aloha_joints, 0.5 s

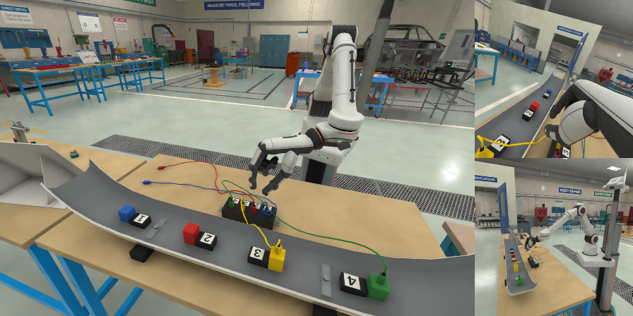R joints -25 28 97 -92 69 117, 751 100 201, 43 -15 -89, 42 -84 35, 6, tips 22 47 177, 23 86 178, 9 62 104, -14 57 94, -30 56 84. Torso joints 564. Base. Camera 1200 372 580, -68 -55 -48, -63 77 2
[-0.440, 0.491, 1.696, -1.606, 1.210, 2.036, 0.04, 0.022, 0.047, 0.177, 0.023, 0.086, 0.178, 0.009, 0.062, 0.104, -0.014, 0.057, 0.094, -0.030, 0.056, 0.084, 0.564, 0.000, 0.000, 0.000]

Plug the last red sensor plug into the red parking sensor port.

[-0.217, 0.323, 1.892, -1.614, 0.811, 1.808, 0.04, 0.021, 0.047, 0.177, 0.022, 0.085, 0.178, 0.009, 0.061, 0.106, -0.014, 0.057, 0.094, -0.030, 0.055, 0.085, 0.564, 0.000, 0.000, 0.000]
